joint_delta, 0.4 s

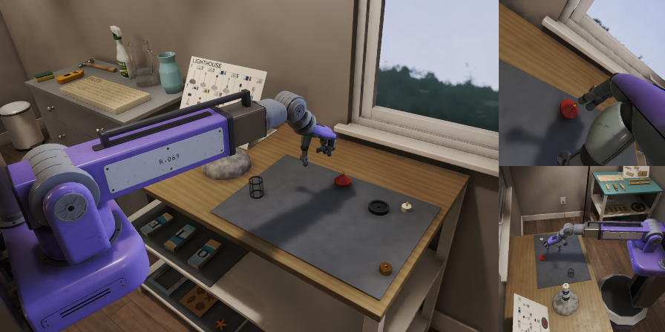R joints 0 87 75 0 -50 -1, 715 13 946, -1 0 -100, 100 0 -1, 71, tips 15 5 122, 24 90 123, 6 90 123, -9 31 79, -18 32 71. Torso joints 676. Camera 23 -703 1565, 45 71 -54, 81 -58 -9

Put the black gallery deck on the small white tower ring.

R584471546564527389501t500500500i500500500m500500500r500500499l500500500
